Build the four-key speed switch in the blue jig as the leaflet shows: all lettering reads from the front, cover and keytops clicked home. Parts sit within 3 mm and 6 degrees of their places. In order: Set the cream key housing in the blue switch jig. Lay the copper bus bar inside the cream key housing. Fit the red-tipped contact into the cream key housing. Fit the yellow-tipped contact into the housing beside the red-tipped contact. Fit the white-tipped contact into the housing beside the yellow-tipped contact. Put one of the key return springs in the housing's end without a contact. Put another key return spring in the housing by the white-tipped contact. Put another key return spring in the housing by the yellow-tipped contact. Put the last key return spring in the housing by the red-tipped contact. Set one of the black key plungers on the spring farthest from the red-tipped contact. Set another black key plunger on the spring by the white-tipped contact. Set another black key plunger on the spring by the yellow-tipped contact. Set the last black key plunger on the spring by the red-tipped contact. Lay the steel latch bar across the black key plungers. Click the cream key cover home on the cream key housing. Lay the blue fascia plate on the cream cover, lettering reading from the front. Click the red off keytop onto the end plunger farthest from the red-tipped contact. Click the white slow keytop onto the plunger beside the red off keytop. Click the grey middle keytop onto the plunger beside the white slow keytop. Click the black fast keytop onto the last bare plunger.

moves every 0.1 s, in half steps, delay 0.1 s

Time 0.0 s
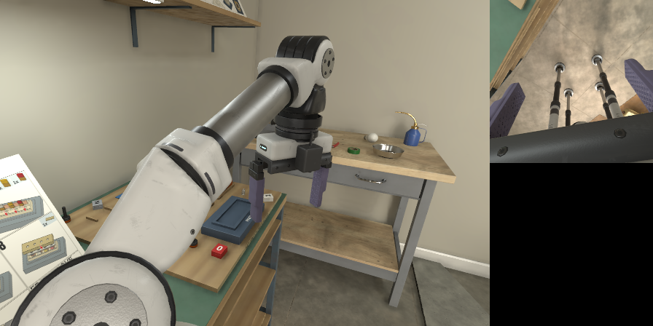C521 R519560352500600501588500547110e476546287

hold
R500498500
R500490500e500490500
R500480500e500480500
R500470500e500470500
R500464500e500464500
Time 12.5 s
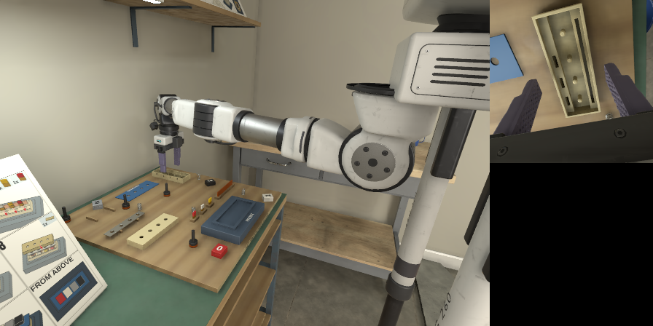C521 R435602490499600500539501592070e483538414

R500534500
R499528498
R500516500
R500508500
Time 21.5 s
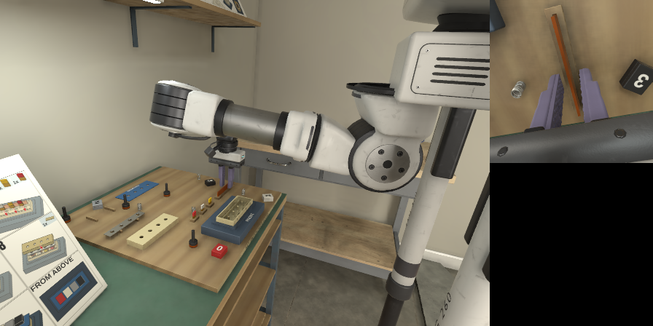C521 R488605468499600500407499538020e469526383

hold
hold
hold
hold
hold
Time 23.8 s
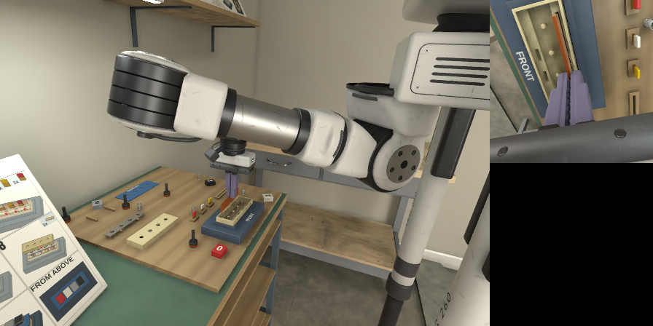C521 R494594425499600500407499538002e470515341

hold
hold
hold
R500502497
R500506497
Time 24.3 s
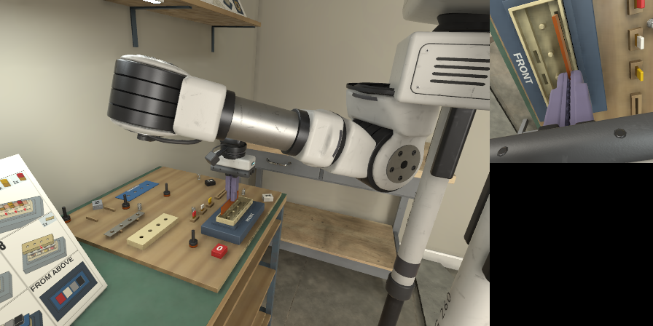C521 R494595425499600500407499538002e470515341

R500510497
R500512500
R500514500500498500500
R500514500
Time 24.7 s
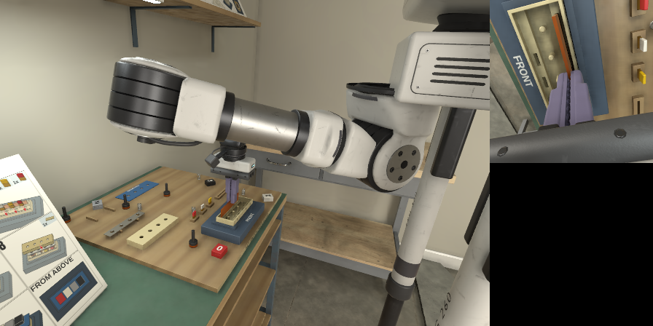C521 R494597425499600500407499538002e470516341

R500508500500498500500
hold
hold
R500500500500498500512
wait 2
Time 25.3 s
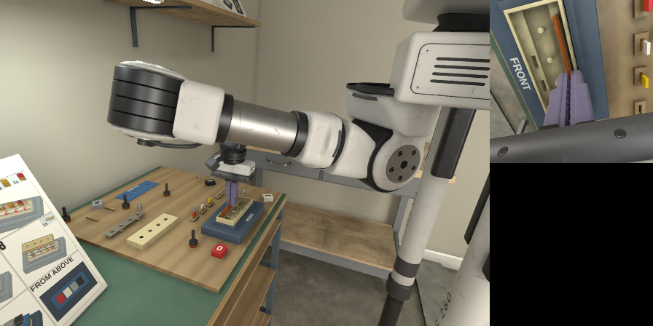C521 R494598425499600500407499537002e470517342

hold
hold
hold
hold
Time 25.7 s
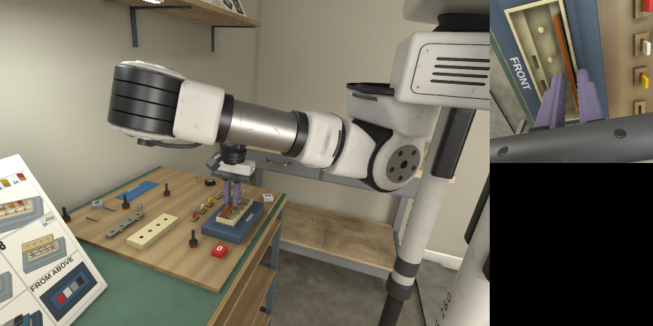C521 R494598425499600500407499536014e470517342

hold
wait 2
R497486500
R490474498
R462472495500502500500
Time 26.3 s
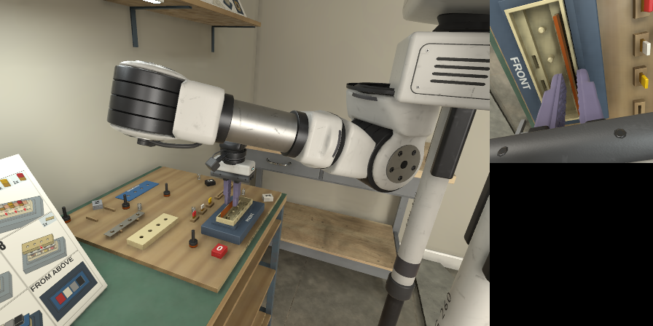C521 R494597425499600500407499536014e470515341

R431482492500502500506
R407494488502504499500
R403504486
R417518488500502500500
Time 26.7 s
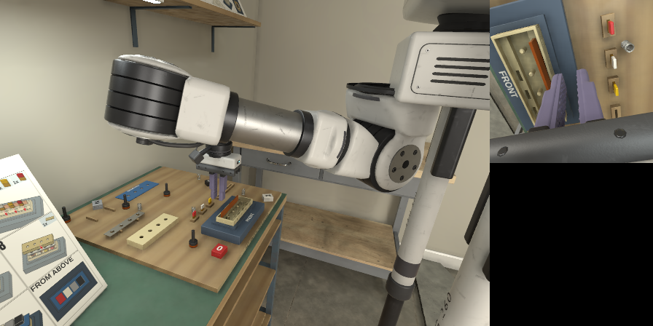C521 R479594422499600501408499538014e472516334

R438526491498502501500
R465526495
R486520499
R497514500
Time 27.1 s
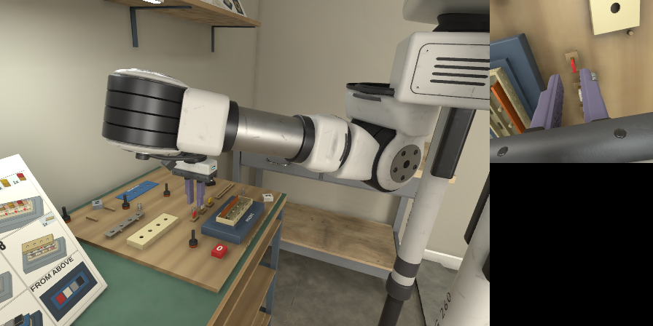C521 R469598421499600500408499539020e471519333

R500510500
hold
hold
hold
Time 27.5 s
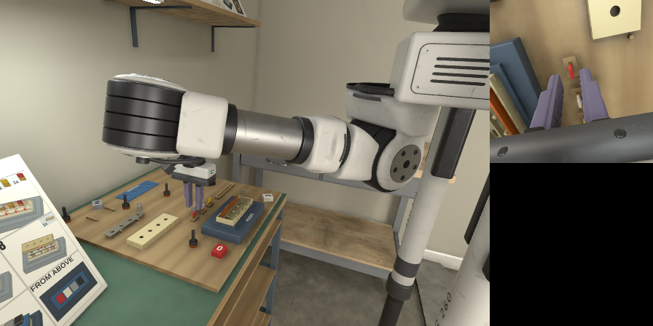C521 R468600421499600500408499539020e471520334

R500506500
R498512501
R500520500
R500524500
